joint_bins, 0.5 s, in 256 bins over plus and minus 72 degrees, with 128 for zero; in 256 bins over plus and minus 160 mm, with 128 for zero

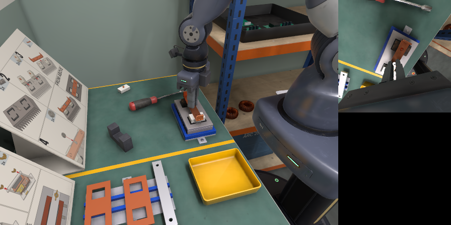R joints 38 34 117 0 29 -169, 307 -192 76, 0 0 -100, -76 -65 0, 9. Torso joints 535. Base. Camera 510 293 471, -19 -74 -64, -96 28 -3

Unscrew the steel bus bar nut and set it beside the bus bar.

129 128 128 130 128 136 57 128 128 128 128
